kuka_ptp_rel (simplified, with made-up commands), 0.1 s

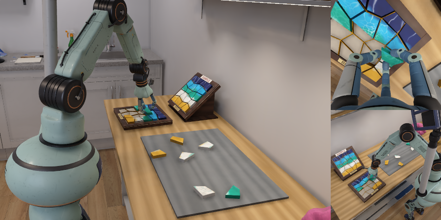R joints -47 36 106 -10 19 130, 372 409 77, 18 19 -96, 28 -95 -14, 25, tips 0 -20 146, 18 10 146, -18 10 146. Torso joints 312. Base. Camera 49 -1074 654, 26 90 -36, 96 -27 1

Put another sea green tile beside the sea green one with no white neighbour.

PTP_REL {A1 -1.95, A2 1.46, A3 -2.83, A4 -1.73, A5 1.29, A6 5.54}
GRIP(9.9)
